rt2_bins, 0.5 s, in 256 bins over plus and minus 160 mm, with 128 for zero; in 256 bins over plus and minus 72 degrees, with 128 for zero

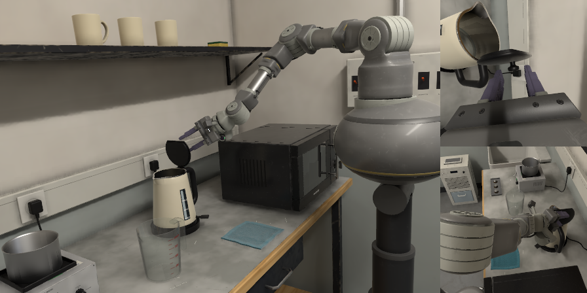R 684 130 300, 81 37 -46, 45 13 88, 44. Camera -202 1147 557, 57 -79 -20, -82 -57 -8

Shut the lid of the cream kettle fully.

0 132 129 126 128 128 128 137
